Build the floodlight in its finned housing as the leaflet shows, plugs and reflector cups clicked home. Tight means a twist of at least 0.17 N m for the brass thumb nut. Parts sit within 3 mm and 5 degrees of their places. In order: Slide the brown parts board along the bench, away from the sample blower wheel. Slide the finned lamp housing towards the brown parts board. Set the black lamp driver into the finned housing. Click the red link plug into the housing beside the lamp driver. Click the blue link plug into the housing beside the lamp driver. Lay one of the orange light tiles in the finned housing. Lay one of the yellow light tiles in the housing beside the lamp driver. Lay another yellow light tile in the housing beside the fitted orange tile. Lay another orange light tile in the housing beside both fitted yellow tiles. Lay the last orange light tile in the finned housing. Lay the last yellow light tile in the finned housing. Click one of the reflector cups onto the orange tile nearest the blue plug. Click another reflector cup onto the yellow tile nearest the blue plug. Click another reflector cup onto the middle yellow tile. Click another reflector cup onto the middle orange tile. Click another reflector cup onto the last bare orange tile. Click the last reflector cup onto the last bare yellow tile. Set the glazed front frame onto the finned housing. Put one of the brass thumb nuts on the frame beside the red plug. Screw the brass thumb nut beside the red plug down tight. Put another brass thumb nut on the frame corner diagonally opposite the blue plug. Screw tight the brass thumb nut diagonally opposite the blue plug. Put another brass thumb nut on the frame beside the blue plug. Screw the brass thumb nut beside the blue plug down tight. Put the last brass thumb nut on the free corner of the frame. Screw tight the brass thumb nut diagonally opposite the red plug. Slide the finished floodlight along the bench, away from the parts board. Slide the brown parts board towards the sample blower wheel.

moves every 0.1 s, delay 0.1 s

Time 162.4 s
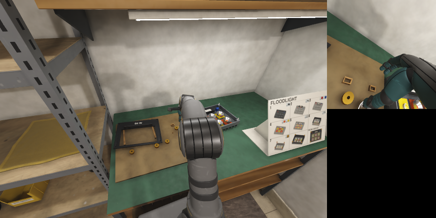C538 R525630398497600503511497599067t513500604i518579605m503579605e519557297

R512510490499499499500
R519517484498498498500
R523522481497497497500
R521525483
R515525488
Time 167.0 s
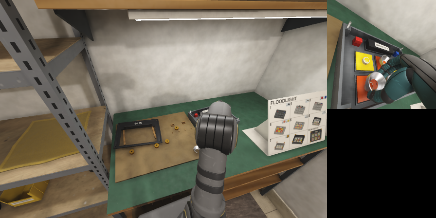C538 R572637391500600500536500593039t513513604i518565605m503565605e531559302

R500510500
R500509500
R500507500
hold
hold
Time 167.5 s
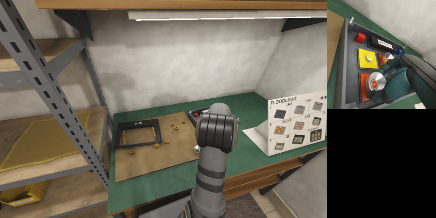C538 R572641390499600500536500593039t513513604i518565605m503565605e532560303

hold
Rt502518497i499488498m501494499
R500503500t504533489i499477494m501488497
R500505500t506548477i499466487m501482494
R499508500t507549475i499465486m500481494
R499511501t507550473i499464485m500480493
R499513501
R499516501
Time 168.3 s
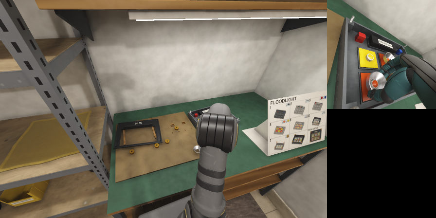C538 R572642391499600501536499593037t513515604i517564605m503564605e532560304

R499518501t506549473
R499518501
R499517501
hold
hold
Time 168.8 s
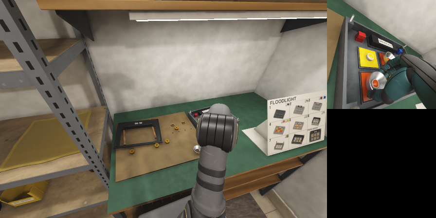C538 R573643392500600502537499593036t513514604i518564605m502563604e532561305

R499507500
R499499500
R499497500
R499497500
hold
hold
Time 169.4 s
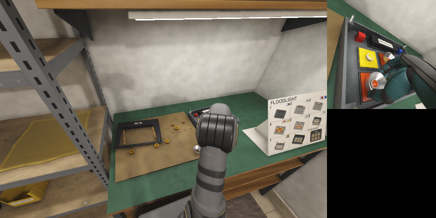C538 R572642391499600500537500593036t513514604i518563605m502563604e532560303

hold
R499499500t504542483i499473491m501486496
Rt501515497i500490498m500495499
R499500500t500499500i500501500m500501500
R499498500t500499500i500501500
R499488500t500499500i500501500m500501500
R496476500500498500500t500499500i500501500m500502500
R481467499500491500500t500495499i500505500m500505500
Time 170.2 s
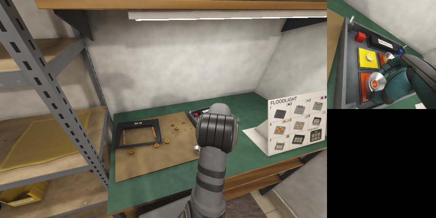C538 R572641391499600500536500593042t513511604i518566605m502565605e532560303

R464465498500482500500t500491499i500511500m501511500
R448473498500473500500t500488500i500515500m501515500
R440482497500468500500
R437491495500466500500t500496500i500504500m501505500
R439497491500465500500t500499500i500499500m500499500
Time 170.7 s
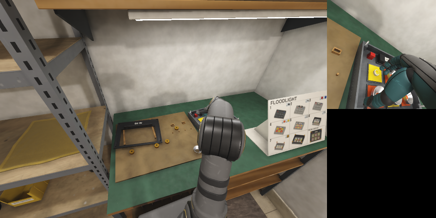C538 R559630390499600500513500599068t513500604i518581605m503580605e531556296

R446501481500465500500i500498500m500498500
R456504470500464500500
R471506459500464500500i500499500
R486507450500464500500t500501500
R500508445500464501500
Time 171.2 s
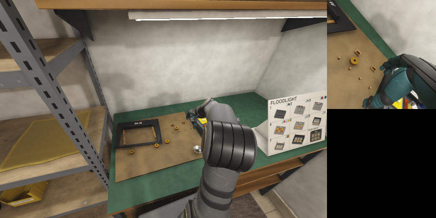C538 R539630382500600500466500594068t513499604i518579605m503579605e531553289

R511509441500465501500
R517512439500466501500
R520515439500468500500
R517520451500475500500
R512523467499483500500
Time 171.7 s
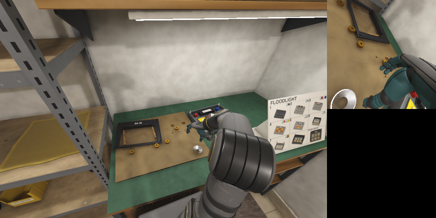C538 R541634359500600501427500569067t513500604i518579605m503579605e532552281

R507519482499490500500
R503512492
hold
hold
hold
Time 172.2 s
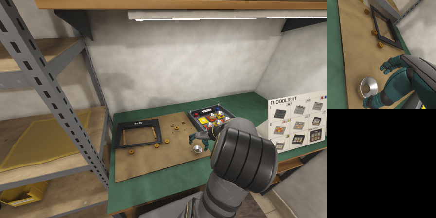C538 R544640351500600501417500556067t513500604i518579605m503579605e533552282

hold
R501508501t500504500i500497500m500497500
R502515500t500507500i500495500m500495500
R502520500i500495500m500495500
R502519500t500506500i500495500m500495500
